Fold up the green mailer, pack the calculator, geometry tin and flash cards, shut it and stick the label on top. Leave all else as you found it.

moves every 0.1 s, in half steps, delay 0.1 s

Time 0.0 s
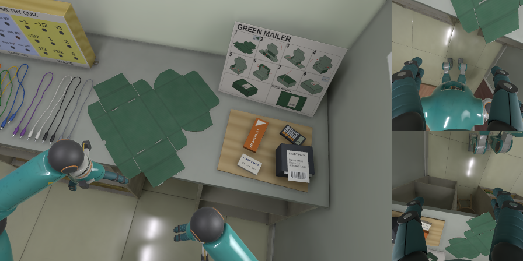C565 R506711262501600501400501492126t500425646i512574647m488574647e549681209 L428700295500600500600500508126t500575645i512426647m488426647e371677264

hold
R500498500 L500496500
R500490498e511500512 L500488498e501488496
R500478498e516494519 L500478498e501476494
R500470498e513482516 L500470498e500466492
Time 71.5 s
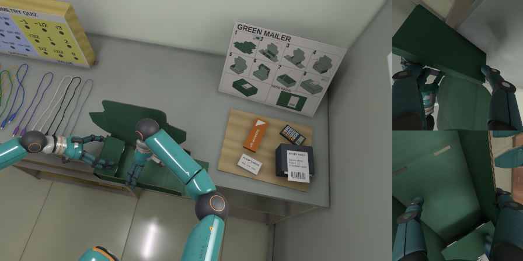C565 R451744319485596475451471418126t500425646i512573647m488575646e511695278 L417738334575565513464524590093t500551650i512439649m488442651e314696283

L498504498481476520500t500496499i500512500m500504499
L498502500483476520500t500499498i500511499m500501498
L500502498483476520500t500498497i500512498m500503497
L500502498483474520500t500493496i500514497m500507497
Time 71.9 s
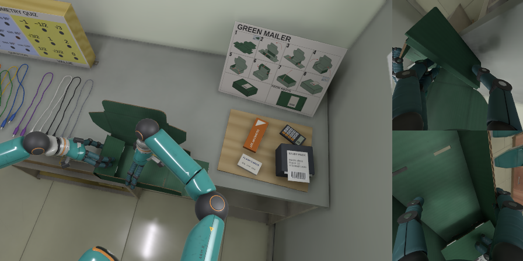C565 R451744319485596475451471418126t500425646i512574647m488574646e511695278 L416738333562577516444529578068t500538649i512449650m488455651e316691286

L502500500483474520500t500508498i500506497m500500497
L504498499483476520500t500511499i500504497
L506498499483476520500t500505500i500508498m500501499
Rt500504501 L508498498481476520500i500508499m500503499
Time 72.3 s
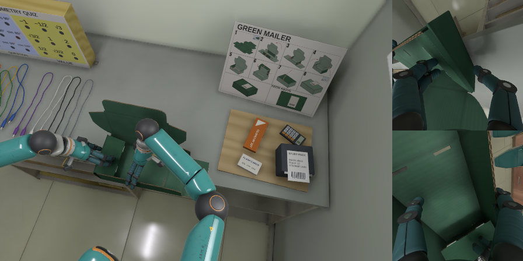C565 R451744319485596475451471418126t500425646i512574647m488574646e511695278 L416738332547587516427528562067t500541646i512456646m488458648e321688291

L508496500481476520500t500495500i500500501m500504499
Rt500503501 L510498500483476520500t500495500i500496501m500505500
Rt500504502 L511498502483474520500t500494500m500511500
L511498504483474520500t500494499i500508500m500505500
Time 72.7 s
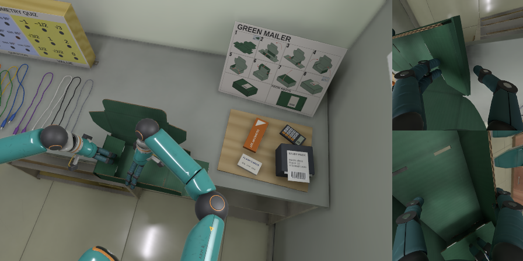C565 R451744319485596475451471418126t500425645i512574647m488574646e511695278 L417737331531594512413523543061t500538646i512459646m488461647e330687298

L513498504483476520500t500498500i500503500
L511498504481476518500t500495500i500510500m500505500
L509500506487480517500t500495500i500512500
L508504509496490513500t500495500m500505500
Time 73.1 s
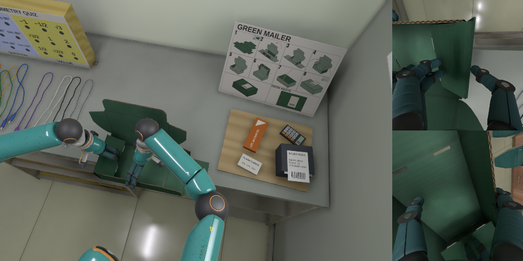C565 R451744319485596475451471418126t500425646i512574647m488574646e511695278 L419737331516599504404515523051t500533646i512463647m488468647e340685303

Ri500498500 L508506509502498508500t500500499i500505500m500504500
Lt500494499i500503499m500505499
Lt500482495i500511497m500512497
Rt500504501 Lt500472491i500518495m500519494
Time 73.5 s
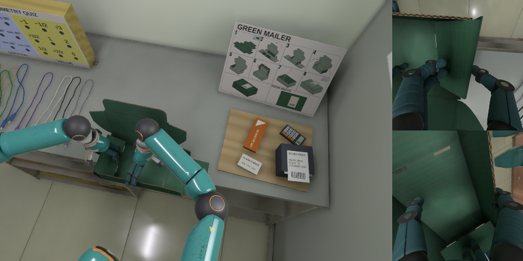C565 R451744319485596475450471418126t500425646i512573647m488574647e511695278 L420737332509600503402509518043t500533645i512472646m488473647e345685305

Lt500472490i500517495m500518494
Rt500504501i500500501 Lt500480493i500511497m500512496
Lt500488497i500504500m500505500
Rt500504502i500500501 Lt500492498i500500501m500502501
